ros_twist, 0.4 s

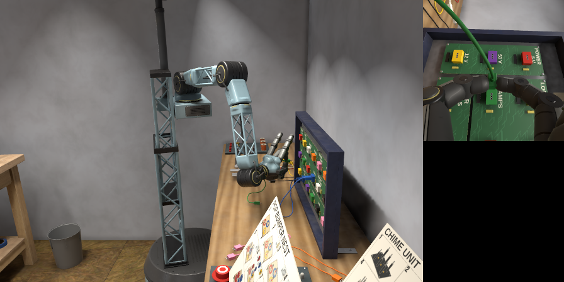R 456 -518 197, 83 56 0, 1 -2 100, 6, tips 0 -18 158, 30 126 156, 0 12 160, -30 126 156. Base. Camera -142 -1966 753, 16 95 -28, 98 -18 -5

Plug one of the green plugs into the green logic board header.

twist: {linear: {x: 0.050, y: -0.008, z: -0.002}, angular: {x: 0.03, y: 0.04, z: -0.02}}
gripper: {position: 0.000}
thumb: {thumb_x: 0.000, thumb_y: 0.000, thumb_z: 0.000}
index: {index_x: 0.000, index_y: 0.000, index_z: 0.000}
middle: {middle_x: 0.000, middle_y: 0.000, middle_z: 0.000}
ring: {ring_x: 0.000, ring_y: 0.000, ring_z: 0.000}
cmd_vel: {linear: {x: 0.000, y: 0.000}, angular: {z: 0.000}}
